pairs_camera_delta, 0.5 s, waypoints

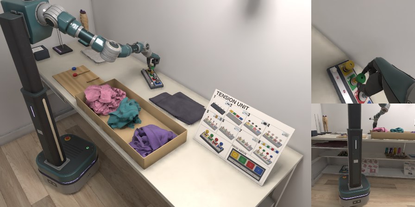R -24 -269 1910, 0 80 60, 69 -43 58, 15, tips 15 27 124, 15 67 125, 6 45 62, -10 43 56, -22 41 51. Base. Camera 1827, 0 -80 -60

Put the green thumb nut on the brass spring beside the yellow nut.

position x=-1 y=+8 z=+6 grip=-15 thumb thumb_x=+2 thumb_y=+16 thumb_z=-4 index index_x=+3 index_y=-16 index_z=-4 middle middle_x=+0 middle_y=-1 middle_z=+1 ring ring_x=+0 ring_y=+0 ring_z=+0 little little_x=+1 little_y=-1 little_z=+1 | base forward=+0 left=+0 turn_left=+0.0
